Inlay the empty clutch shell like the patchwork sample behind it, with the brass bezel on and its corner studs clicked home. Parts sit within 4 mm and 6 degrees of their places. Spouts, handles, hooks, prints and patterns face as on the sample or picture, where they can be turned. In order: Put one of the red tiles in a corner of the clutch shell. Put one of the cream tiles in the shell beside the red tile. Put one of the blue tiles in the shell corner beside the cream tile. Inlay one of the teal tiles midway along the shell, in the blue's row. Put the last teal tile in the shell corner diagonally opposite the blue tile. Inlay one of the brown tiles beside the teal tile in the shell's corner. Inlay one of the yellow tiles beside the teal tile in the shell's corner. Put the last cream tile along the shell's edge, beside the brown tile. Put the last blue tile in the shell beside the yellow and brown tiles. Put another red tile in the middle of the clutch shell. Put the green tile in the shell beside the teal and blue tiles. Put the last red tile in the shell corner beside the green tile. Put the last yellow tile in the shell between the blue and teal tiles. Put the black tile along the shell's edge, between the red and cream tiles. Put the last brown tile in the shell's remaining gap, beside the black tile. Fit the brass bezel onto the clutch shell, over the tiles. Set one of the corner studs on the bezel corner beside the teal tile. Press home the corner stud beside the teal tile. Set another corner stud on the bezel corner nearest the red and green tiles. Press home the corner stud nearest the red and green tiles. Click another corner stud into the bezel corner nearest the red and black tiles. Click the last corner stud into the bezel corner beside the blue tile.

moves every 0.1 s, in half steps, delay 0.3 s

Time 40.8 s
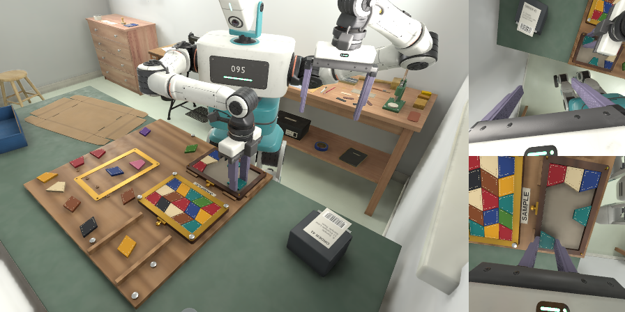C538 R504640396500600500562500578038e442575437 L563586410500600500404500527128e624552439

R500502500
R499506501
R499508501
R499508499
R500506497
R501504499500500500510
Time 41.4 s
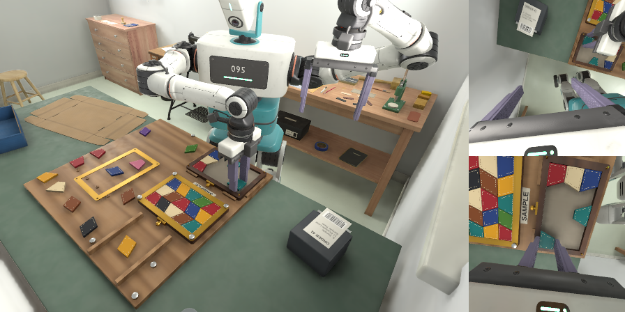C538 R504640396500600500562500578038e441576437 L563586410500600500404500527128e624552439

R501502499500500500509
hold
hold
hold
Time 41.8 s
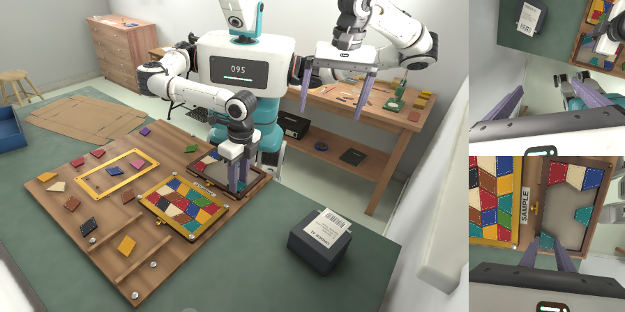C538 R504641396500600500562500578038e442576437 L563586410500600500404500527128e624552439

hold
hold
hold
hold
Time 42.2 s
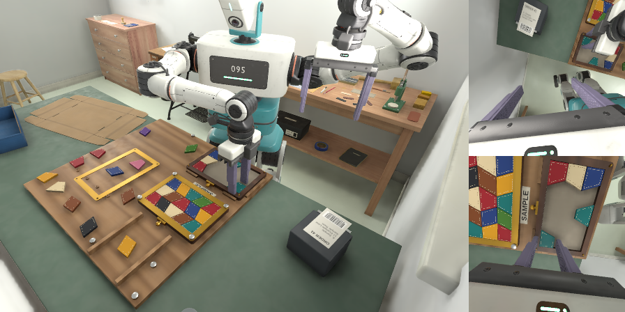C538 R504641396500600500562500578047e442576437 L563586410500600500404500527128e624552439

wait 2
R490482499500502500500
R473466496500508500500
R439468491500524500500
R408480486500542500500
R394492483501554499500
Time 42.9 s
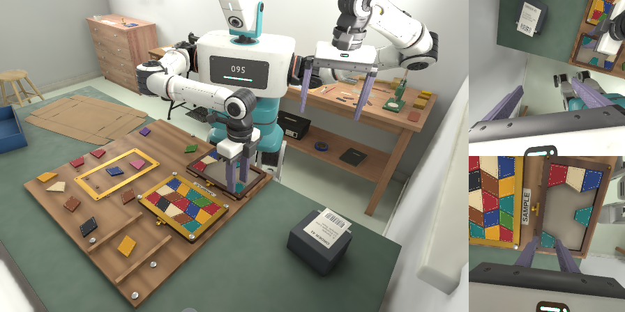C538 R503639396500600500564500577047e441575437 L563586410500600500404500527128e624552439

R394498483501562499500
R395500485501568501500
R398500485501570501500
R401500485500570500500
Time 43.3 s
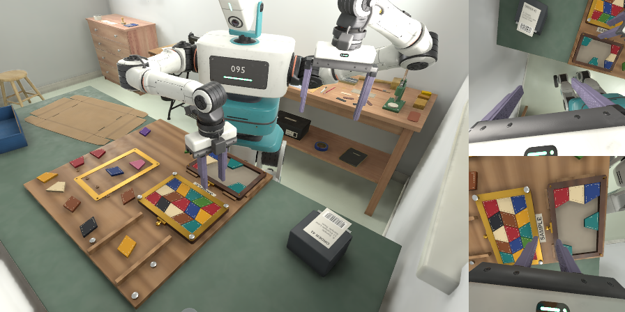C538 R483635393501600500585499552047e428573441 L563586410500600500404500527128e624552439

R398500485499570501500e448494528
R398500485500570503500e454490531
R398500485501570501500
R395502485501566501500
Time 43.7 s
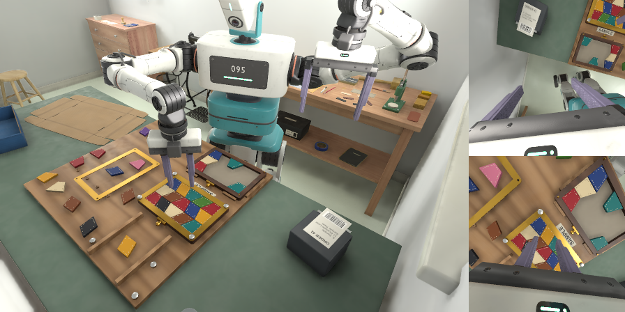C538 R461635390501600500600499502047e414573447 L563586410500600500404500527128e624552439

R394502483500558500500
R404508485499546501500
R421514487499534501500
R449520492501518501500
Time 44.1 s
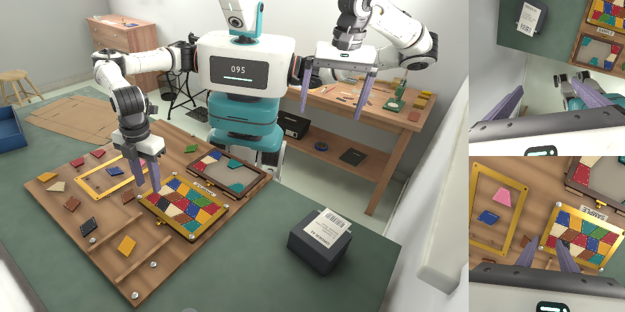C538 R438635387500600500588500453047e405573453 L563586410500600500404500527128e624552439

R476522496501506501500
R493514499
R500506500
hold
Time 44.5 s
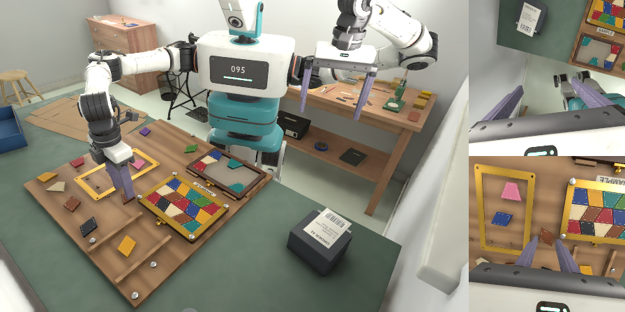C538 R423639385500600501576500435047e400575456 L563586410500600500404500527128e624552439

hold
hold
R501508499499500499497
R501518499
R500522500
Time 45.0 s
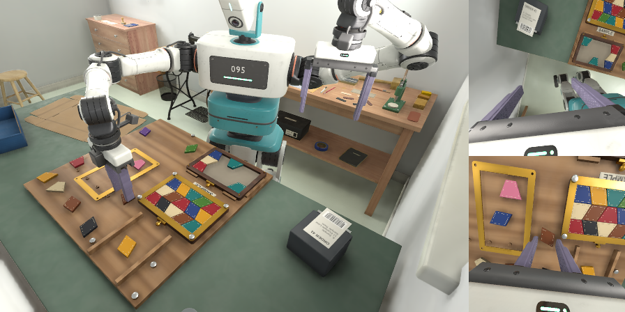C538 R423640385500600500576500435047e400575456 L563586410500600500404500527128e624552439

R500518500
hold
hold
R500500500500500500492
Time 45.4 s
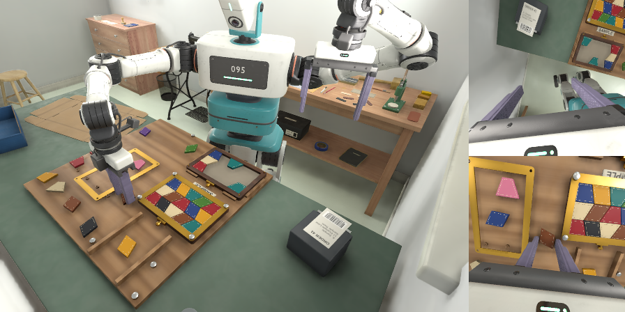C538 R423644385500600500576500435044e399577457 L563586410500600500404500527128e624552439

hold
hold
hold
R501480501500504500500
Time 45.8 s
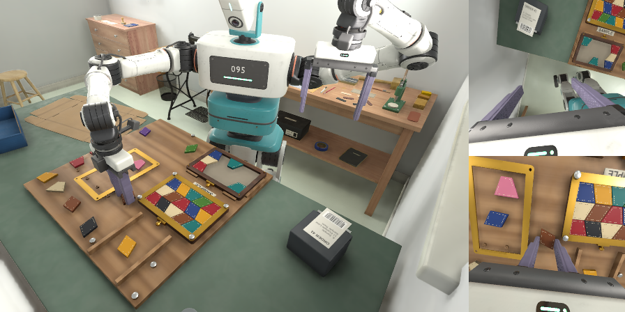C538 R423644385500600500576500435038e399578457 L563586410500600500404500527128e624552439

R509458503500508500497
R537450511500522500500
R568460519501538501500
R588478524501552501500
R598492528500560500500
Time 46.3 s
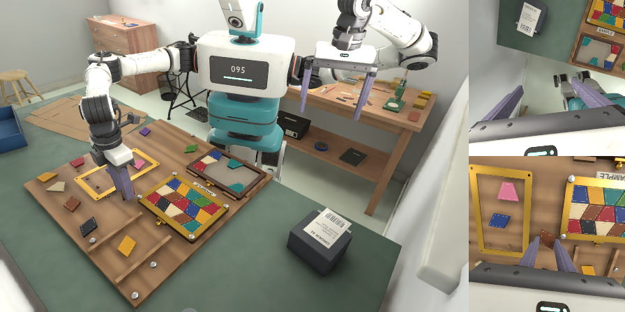C538 R424638386501600500572499431038e400576457 L563586410500600500404500527128e624552439

R600500529500564500500
R598500528500568500500e531486480
R597500527500570500500e534484480
R597500527499570499500e538486478
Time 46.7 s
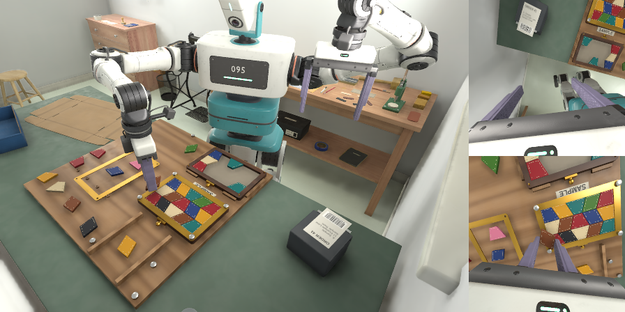C538 R447634391499600500534500406038e405572453 L563586410500600500404500527128e624552439

R597502527500570497500e545486477
R597500527501568499500e551488476
R601498528500562500500
R600500529500558500500
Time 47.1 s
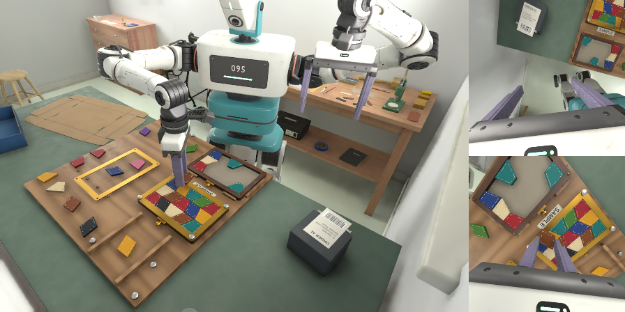C538 R468635397500600500483500401038e413568448 L563586410500600500404500527128e624552439

R588508524499546499500
R571516519499534499500
R541524512500518500500
R516524504
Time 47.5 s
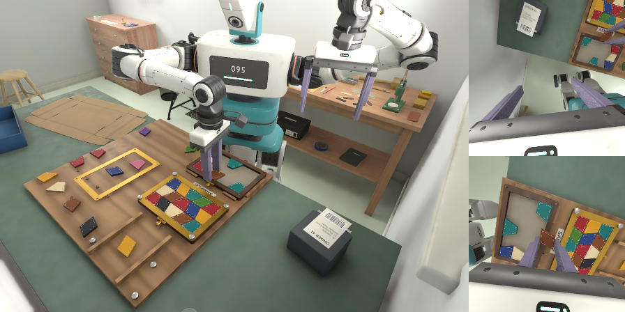C538 R487635402499600500447500415038e423566444 L563586410500600500404500527128e624552439

R501516499
hold
hold
hold
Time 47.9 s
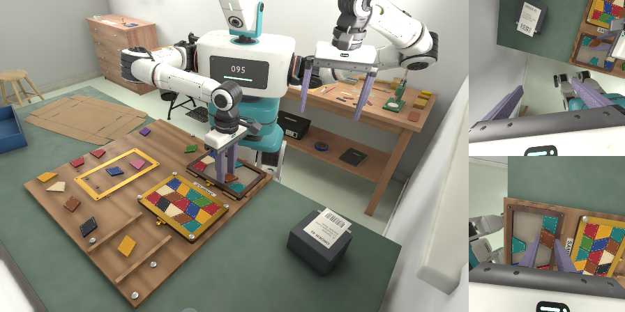C538 R495639404499600500438500422038e430567441 L563586410500600500404500527128e624552439

hold
R499502501
R499506501
R499508501
R500508500
R501506499
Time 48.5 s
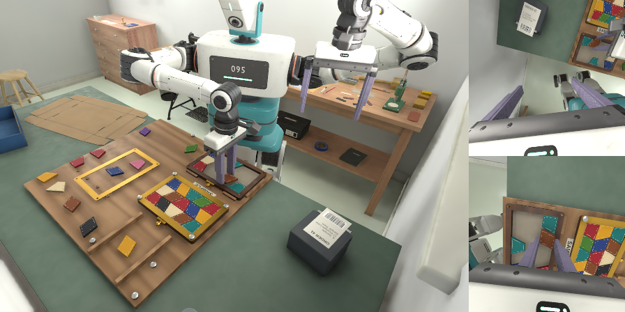C538 R495640404500600500438500421038e430568441 L563586410500600500404500527128e624552439

R500502497499500499510
R500500497499500499509
hold
hold
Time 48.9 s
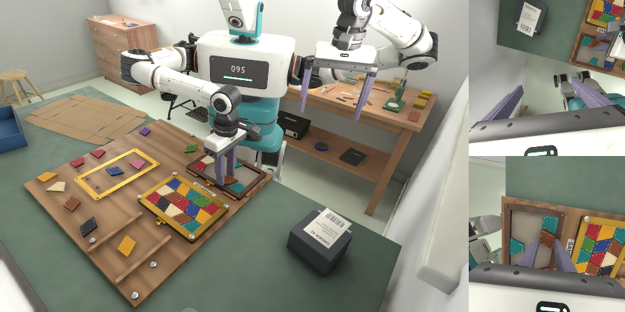C538 R495641404500600500438500421038e430569441 L563586410500600500404500527128e624552439

hold
hold
hold
hold
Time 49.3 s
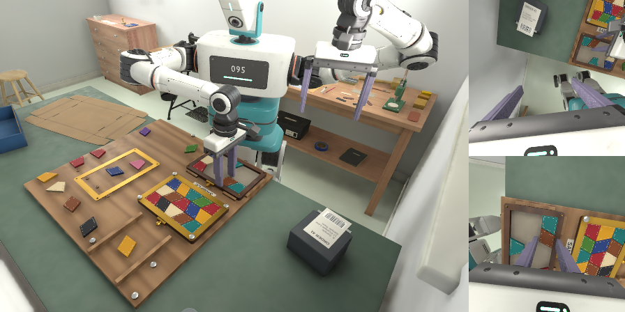C538 R495641404500600499438500422047e429569441 L563586410500600500404500527128e624552439

R492482500500502500500
R475468500500504500500
R438468501500512500500
R402480500503520500500
R383490498503526500500
R380498498500530500500
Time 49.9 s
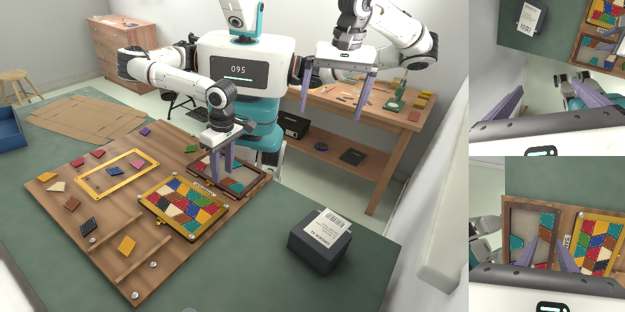C538 R491637404500600499436500423047e427567442 L563586410500600500404500527128e624552439

R381502499499534501500
R383500501501536501500e432498551
R383500501501538501500e439498552
R384500499501540501500e444502552
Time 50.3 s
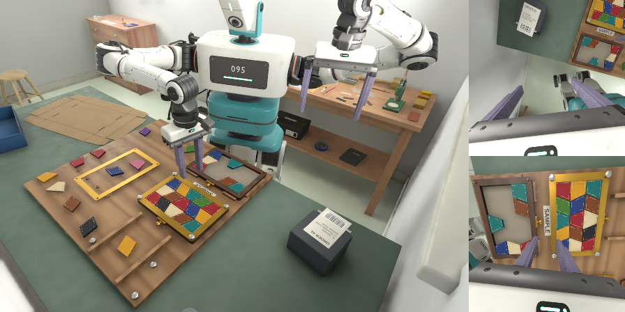C538 R462635404501600499419500441047e406567454 L563586410500600500404500527128e624552439

R384500499501540501500
R384500499500540500500
R385500498499542501500
R385500498500542503500
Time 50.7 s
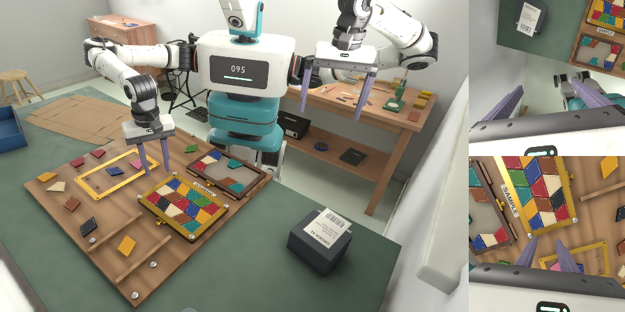C538 R440635404501600500407501463047e396567463 L563586410500600500404500527128e624552439

R384500499501542501500
R384502499501542501500
R384502499499540501500
R384500499499538501500e488500521
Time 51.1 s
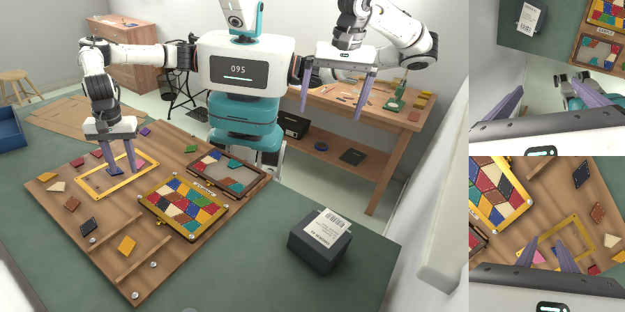C538 R412635405501600500400501498047e386569475 L563586410500600500404500527128e624552439

R381498499501538501500
R383498498501536501500
R383502498499530501500
R385504498499526501500
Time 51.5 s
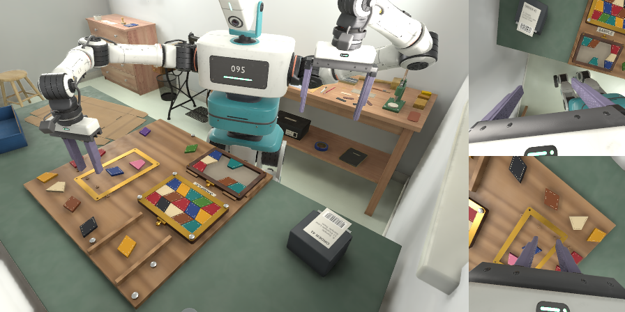C538 R389635405501600500403501524047e383570479 L563586410500600500404500527128e624552439

R398508499500522503500
R419514497500516503500
R450520497
R477524498499502501500
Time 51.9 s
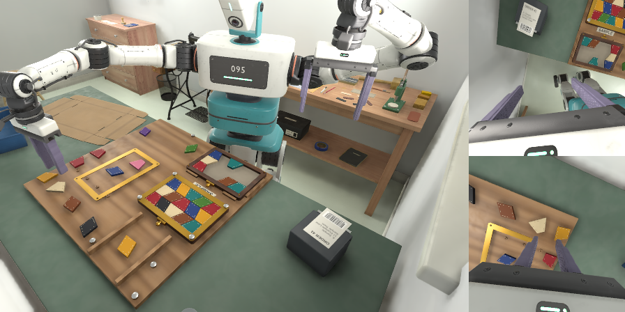C538 R364636405501600500411501546047e384572478 L563586410500600500404500527128e624552439

R493514496
R499504499
hold
R500500500
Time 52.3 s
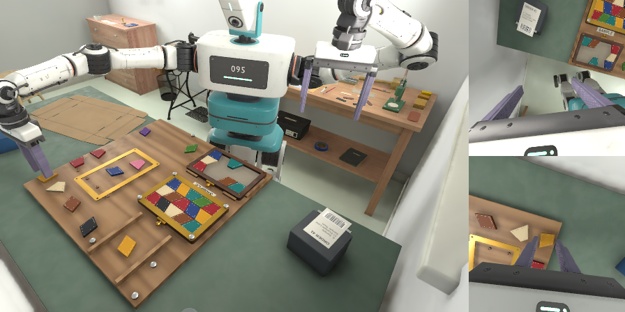C538 R354640406501600500414501551047e386575474 L563586410500600500404500527128e624552439

hold
hold
R500510497500500500497
R500520497
R499522499
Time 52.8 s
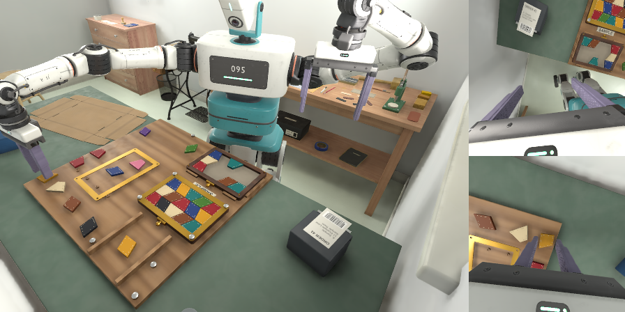C538 R354640405500600500414500551047e386575474 L563586410500600500404500527128e624552439

R499518499
R500510500
hold
hold
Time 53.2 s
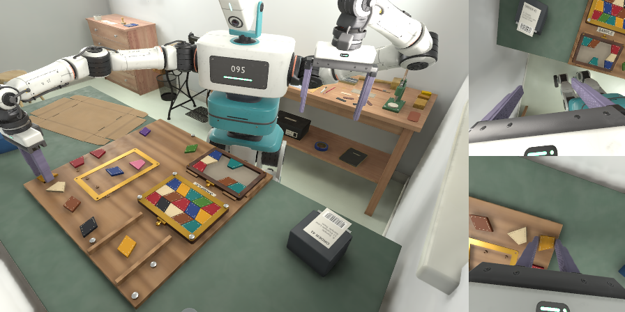C538 R354644405500600500414500551044e386577473 L563586410500600500404500527128e624552439

R500500500500500500492
hold
R500500500
hold
hold
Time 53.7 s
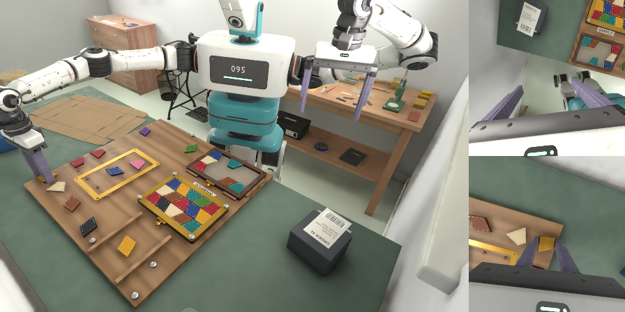C538 R354645405500600500414500551039e386577473 L563586410500600500404500527128e624552439

hold
R504478499
R517456500501496501497
R554452502501488501500
R589462503500482500500
R612476502499478499500e486476529
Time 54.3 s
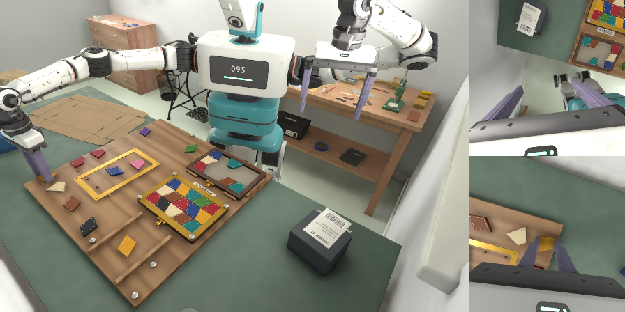C538 R355641405500600500414500551038e386575474 L563586410500600500404500527128e624552439

R623490502501474499500
R626500502501470499500
R624502501501468499500
R623502502500466497500
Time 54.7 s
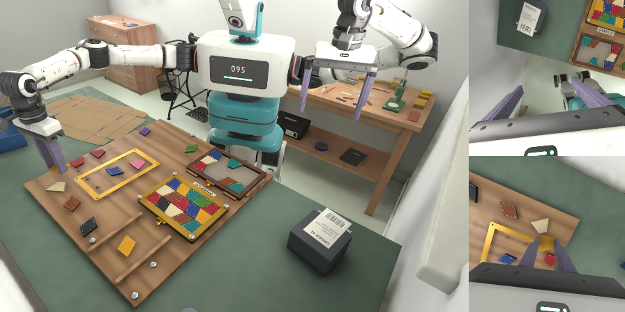C538 R371634405499600499408499540038e383571479 L563586410500600500404500527128e624552439

R623500502500464497500
R623500502501464499500
R623502502501462499500
R622502501501462499500e532486458
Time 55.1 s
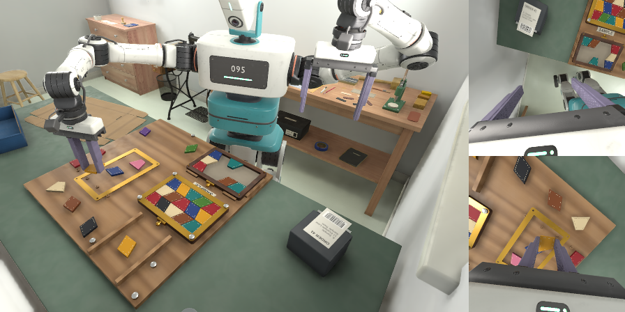C538 R398634404499600499401499517038e384569478 L563586410500600500404500527128e624552439

R620500502501462499500
R619498501500462497500
R620500502500460497500
R620502502501462499500
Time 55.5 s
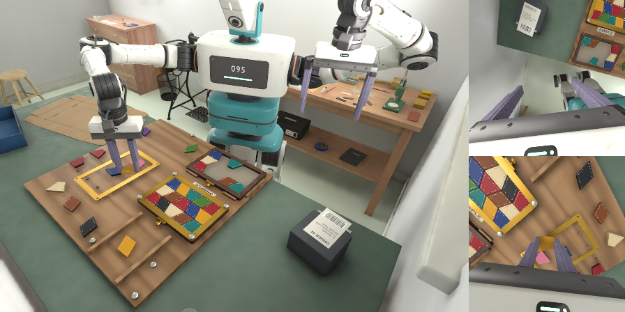C538 R425635404499600500401499489038e389567470 L563586410500600500404500527128e624552439

R622500501500462500500
R620500499499464499500
R622500501499466499500e576494451
R622500501500468497500e584492453
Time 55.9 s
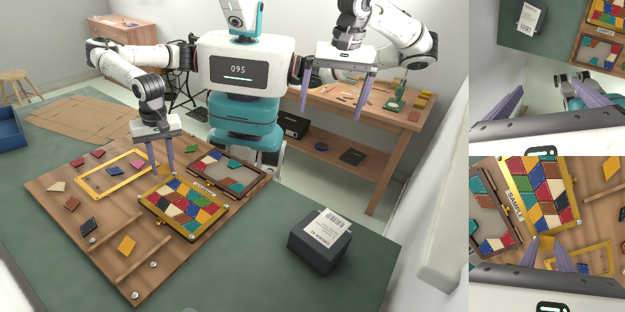C538 R451634404499600500408500460038e400566459 L563586410500600500404500527128e624552439

R622498501500470497500
R622500501500472500500
R620504502500474500500
R608510501499480499500
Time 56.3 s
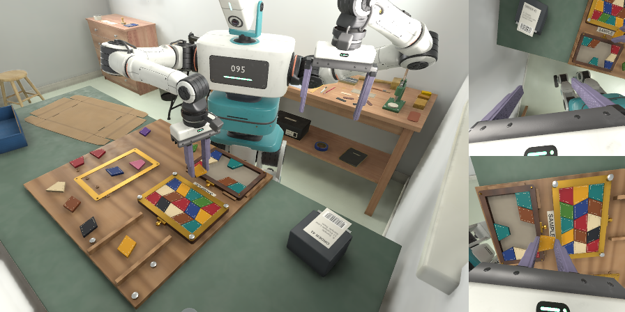C538 R481634404500600500424500436038e422565445 L563586410500600500404500527128e624552439

R586516500499486499500
R552522501499492499500
R523524500
R504516499
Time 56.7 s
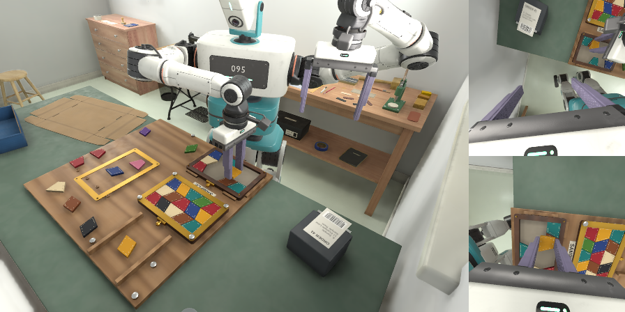C538 R503635404499600501435500424038e438566440 L563586410500600500404500527128e624552439

hold
hold
hold
hold
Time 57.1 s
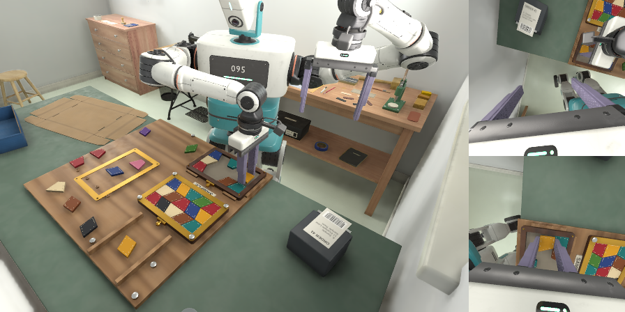C538 R511640404500600500438500422038e444568438 L563586410500600500404500527128e624552439

R499502501
R499504501
R499508501
R500508500
R501506499
R503502497500500500510
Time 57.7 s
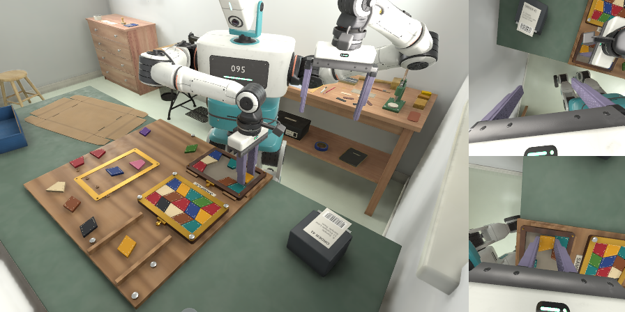C538 R510640404500600500438500422038e444568438 L563586410500600500404500527128e624552439

R501500499500500500509
R500500500
hold
hold
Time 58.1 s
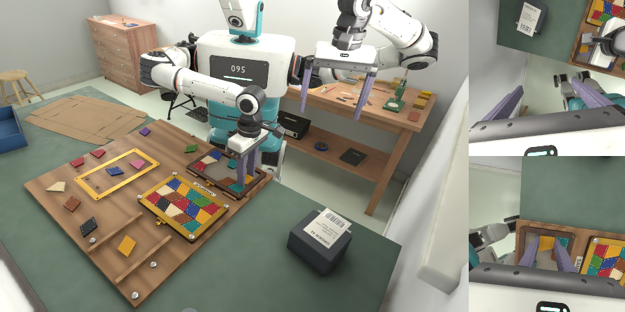C538 R510641404500600500438500422038e444569438 L563586410500600500404500527128e624552439

hold
hold
hold
R490482499500502500500
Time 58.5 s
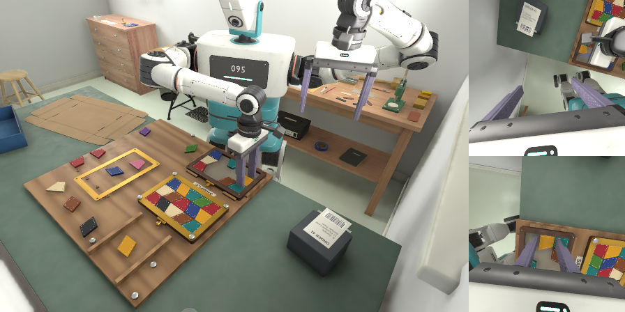C538 R510641404500600500438500422047e444569438 L563586410500600500404500527128e624552439

R474468498500506500500
R441468495500518500500
R407480493500532500500
R390490491500544500500
R388498492500550500500
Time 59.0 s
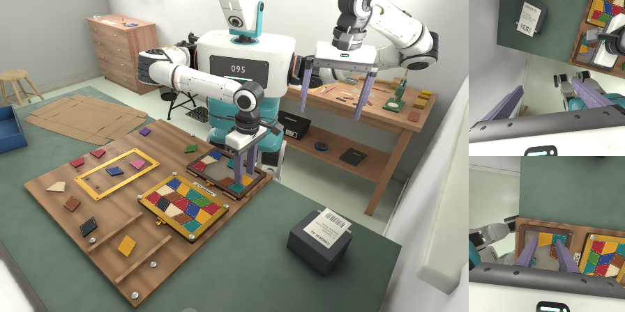C538 R508638403500600500436500423047e442567439 L563586410500600500404500527128e624552439

R391500492501554501500
R392500491501556501500
R394500492500558500500
R394500492500562500500e436494541
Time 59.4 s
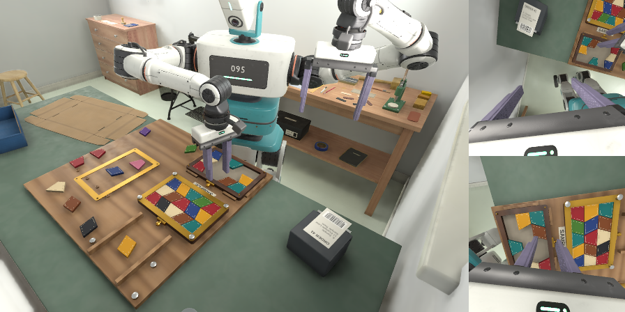C538 R486635402500600499416500446047e423565444 L563586410500600500404500527128e624552439

R395500490501564501500e446494539
R397500492501564501500e451496539
R398500493501564501500
R397500492500566503500
